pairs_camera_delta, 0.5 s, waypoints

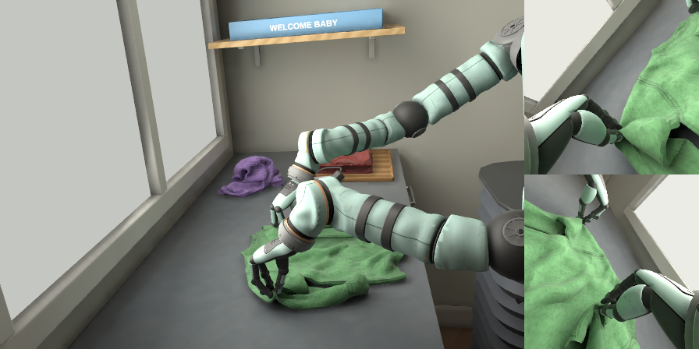R 58 129 1054, 9 94 33, -88 23 -43, 0, tips 13 31 105, 18 41 105, 3 39 105. L 19 209 848, 9 94 32, 98 -2 -21, 0, tips 12 -31 106, 17 -42 105, 5 -42 105. Base. Camera 1290, -9 -94 -32

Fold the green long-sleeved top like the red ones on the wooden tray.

R: position x=-2 y=+13 z=-10 rotation rx=+0.0 ry=+0.0 rz=+0.1 thumb thumb_x=+2 thumb_y=+24 thumb_z=-10 index index_x=-2 index_y=-15 index_z=-7 middle middle_x=+1 middle_y=-6 middle_z=-3 | L: thumb thumb_x=+4 thumb_y=-25 thumb_z=-11 index index_x=-1 index_y=+15 index_z=-7 middle middle_x=+0 middle_y=+8 middle_z=-4
